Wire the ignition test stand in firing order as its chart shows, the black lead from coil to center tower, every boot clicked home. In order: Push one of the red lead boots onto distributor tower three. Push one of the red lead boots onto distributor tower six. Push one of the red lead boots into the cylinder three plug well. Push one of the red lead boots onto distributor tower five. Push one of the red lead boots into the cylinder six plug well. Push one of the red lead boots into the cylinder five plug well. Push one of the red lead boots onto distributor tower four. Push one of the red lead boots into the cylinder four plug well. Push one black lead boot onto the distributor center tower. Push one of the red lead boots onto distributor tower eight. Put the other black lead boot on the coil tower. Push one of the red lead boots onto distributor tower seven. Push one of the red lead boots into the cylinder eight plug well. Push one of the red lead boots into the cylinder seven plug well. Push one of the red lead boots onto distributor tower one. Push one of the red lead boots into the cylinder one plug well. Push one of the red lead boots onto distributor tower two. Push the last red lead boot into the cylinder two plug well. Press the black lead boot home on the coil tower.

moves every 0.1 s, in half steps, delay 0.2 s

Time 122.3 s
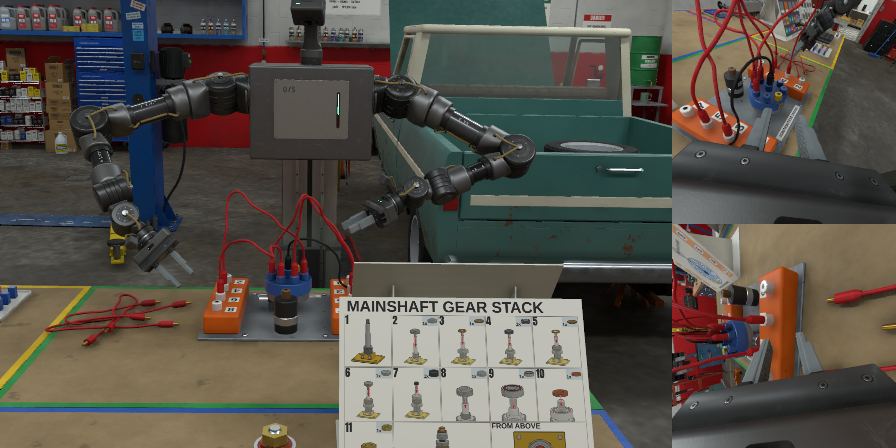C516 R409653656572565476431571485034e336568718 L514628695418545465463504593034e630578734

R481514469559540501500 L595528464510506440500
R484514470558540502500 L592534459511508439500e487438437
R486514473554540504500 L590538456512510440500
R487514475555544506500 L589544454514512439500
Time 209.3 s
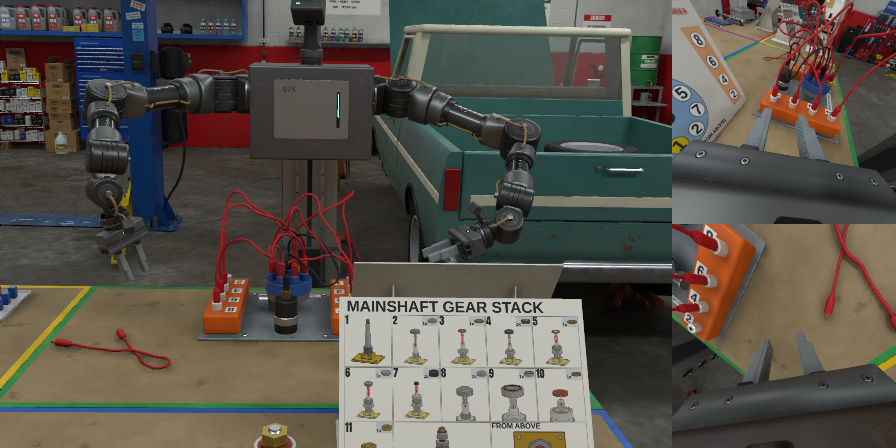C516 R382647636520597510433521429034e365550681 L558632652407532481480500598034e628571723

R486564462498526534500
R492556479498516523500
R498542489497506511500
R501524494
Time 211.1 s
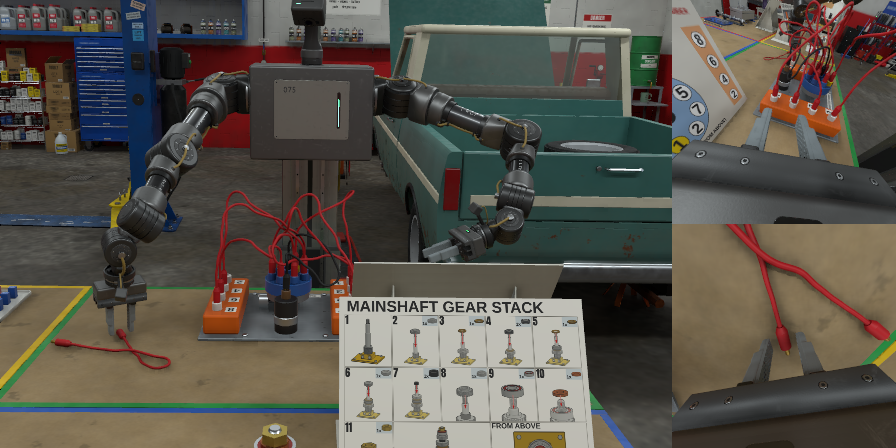C516 R377674624492599512415500447034e400579673 L558632652407532481480500598034e628571724

hold
R500500500500500500466
hold
R500500500
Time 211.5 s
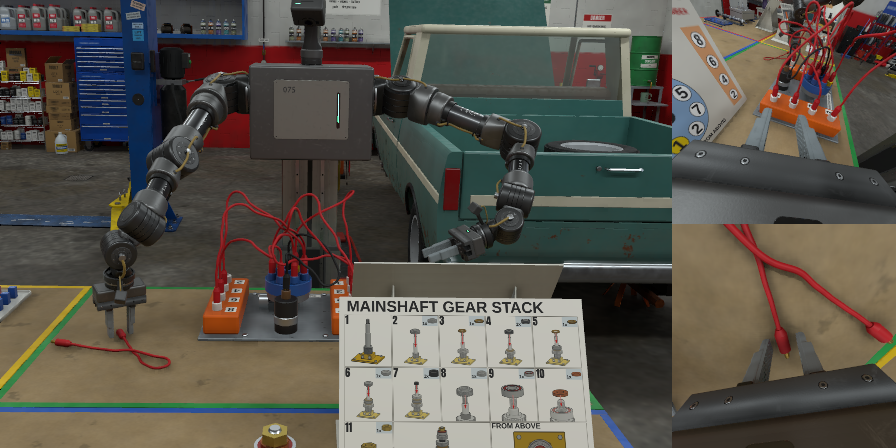C516 R377675624492599512415500447034e400580673 L558632652407532481480500598034e628571723

hold
hold
hold
R500498500
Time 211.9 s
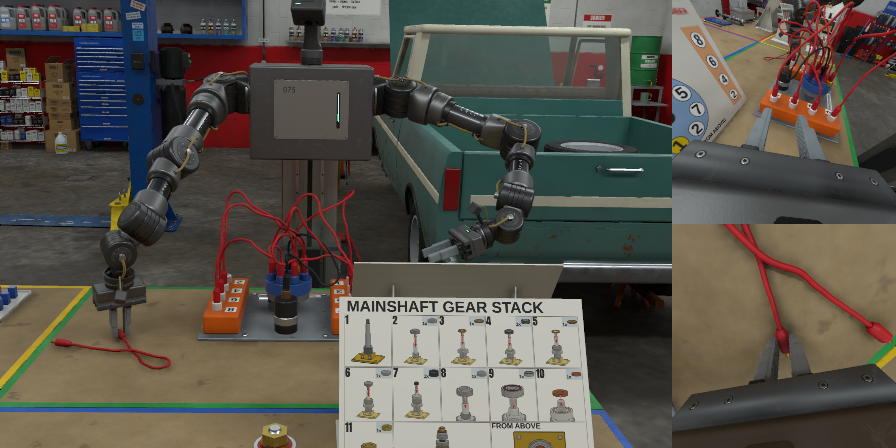C516 R377675624492599512415500447015e400580673 L558632652407532481480500598034e628571723

R501486502
R500474500
R500462500e480464491
R499456503e472458494
R499468503e479470497
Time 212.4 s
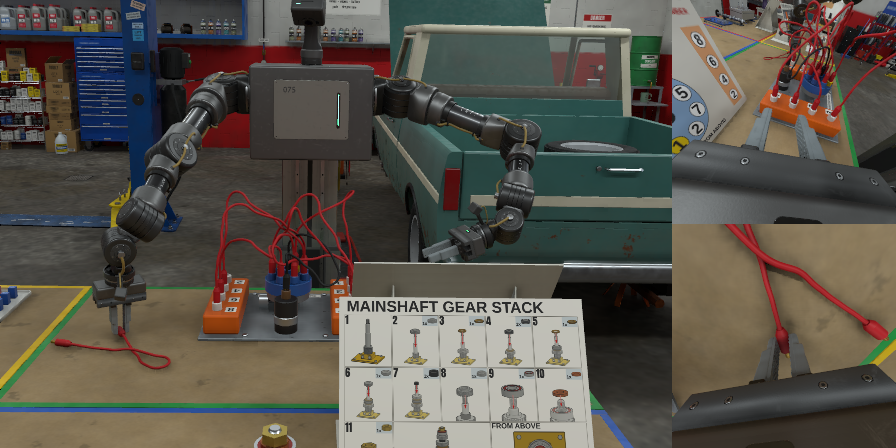C516 R377671624492599512415500447015e398575672 L558632652407532481480500598034e628571723

Re493490500
hold
R502498499
hold
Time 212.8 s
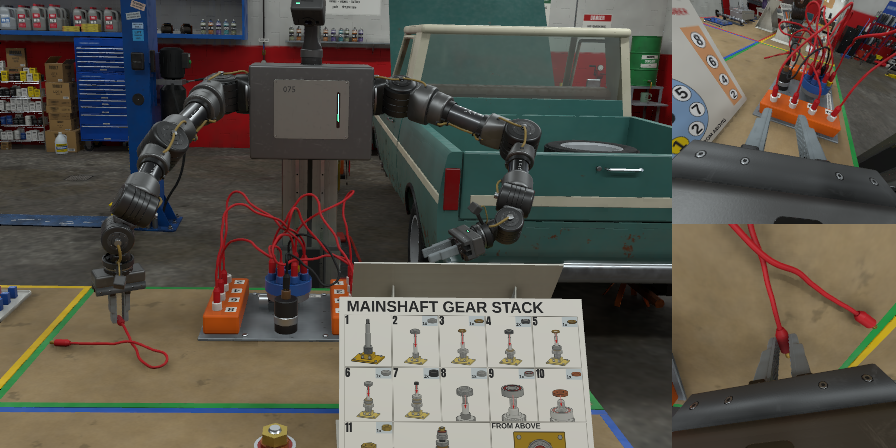C516 R377666624492599512415500447015e395571672 L558632652407532481480500598034e628571723

R500496500
R498482501
R498462501
R497438502
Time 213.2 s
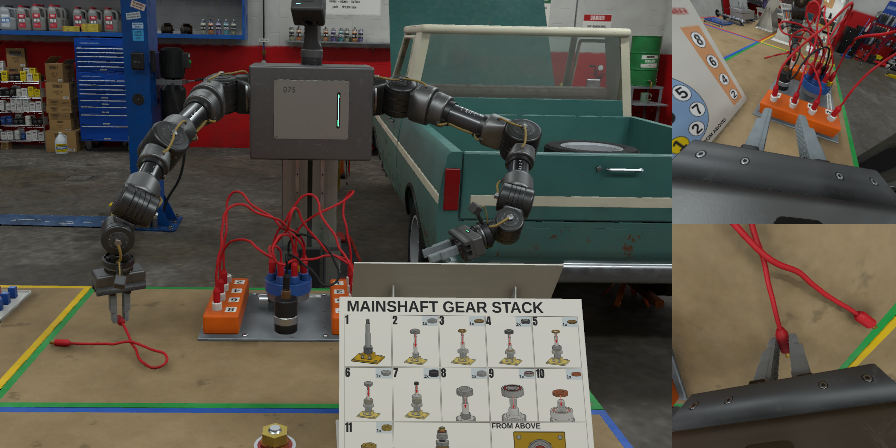C516 R377665624492599512415500447015e394570672 L558632652407532481480500598034e628571723

R494420506
R491404508499504494500
R489394512497510488500
R484388517496520474500e413412538
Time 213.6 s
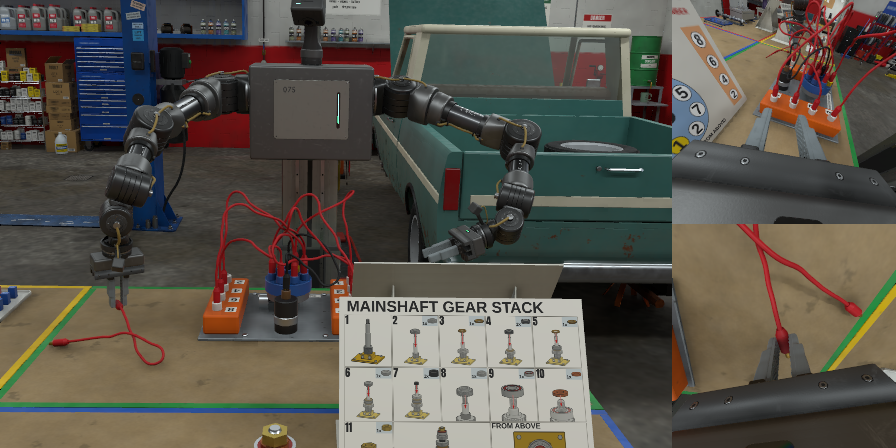C516 R376651625493599512415500447015e381555673 L558632652407532481480500598034e628571723

R479384520495532461500e403418553
R477386524496540448500e404434565
R477390524499544442500e414454566
R475390528502544440500e431462564
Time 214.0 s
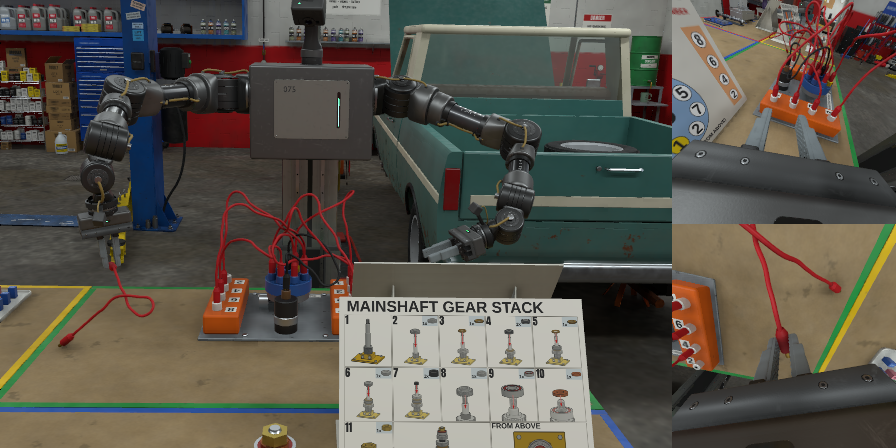C516 R373627628515599507409517462015e361539684 L558632652407532481480500598034e628571723

R476388529506544437500e438470562
R476390534510542437500e449474558
R477390538513538438500e453476557
R478392544515534437500e458486557
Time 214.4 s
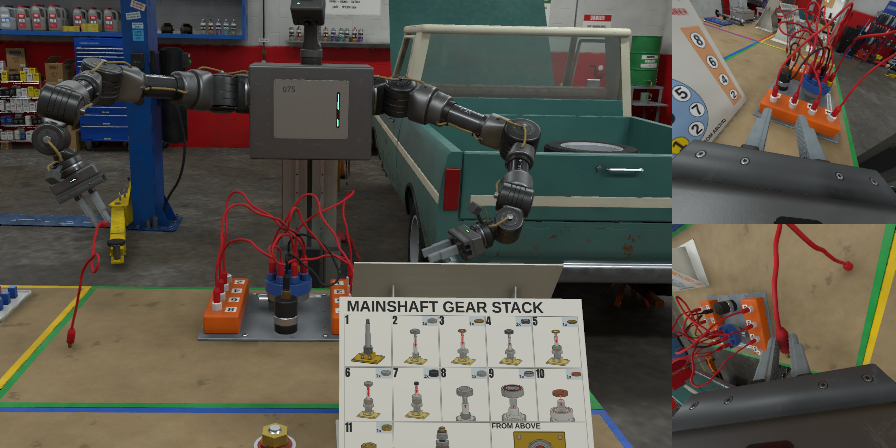C516 R368604634556583497417556492015e347532698 L558632652407532481480500598034e628571723

R481396549518532435500e453498565
R491412553521526435500e445516574
R503428557520520438500e443540587
R516448556517514452500e443560597
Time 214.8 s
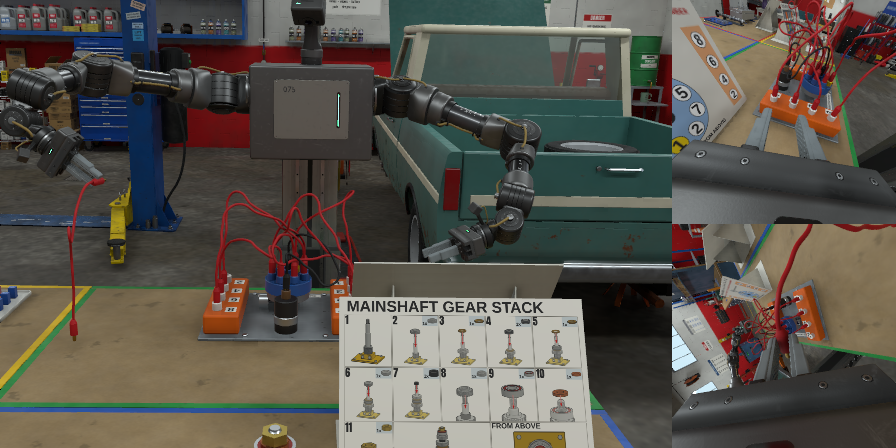C516 R364582643585551487452586517015e337531712 L558632652407532481480500598034e628571723

R525466555512508467500e448566605
R532486551502504485500e462558601
R535500544492502495500
R539508540487500501500
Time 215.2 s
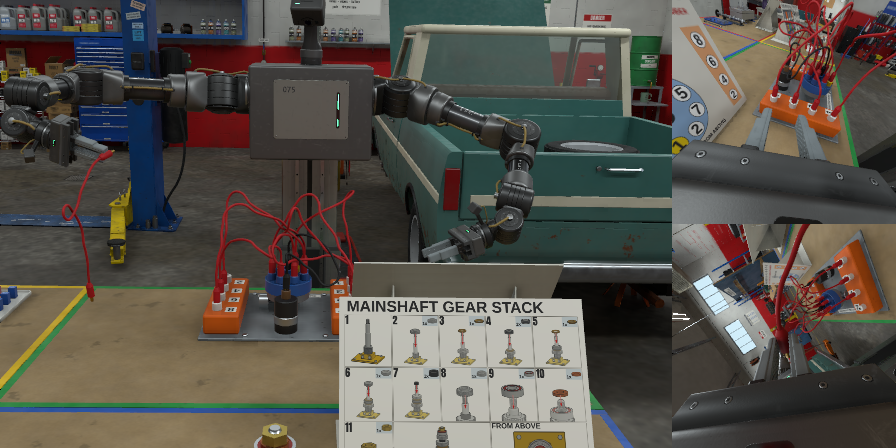C516 R368572655596524484481593530015e326543733 L558632652407532481480500598034e628571723

R550522547473498502500
R564540557457494506500
R572552566441492508500
R576560566433490509500
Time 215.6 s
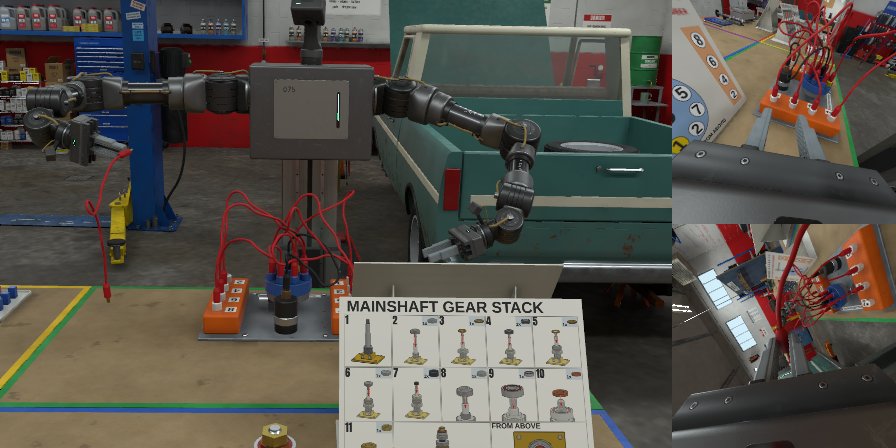C516 R378576665595524482479597516015e323545751 L558632652407532481480500598034e628571723

R580568561431490510500
R582572555429490511500
R582576553429492514500
R583578550430492516500
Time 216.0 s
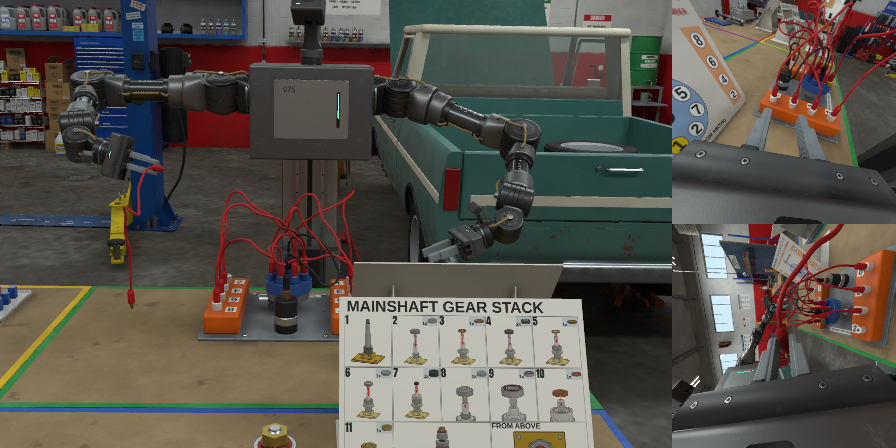C516 R394589678595521478473590467015e323545758 L558632652407532481480500598034e628571723

R585580546430492516500
R585578542430492516500
R588578535429492518500
R592576527431494517500
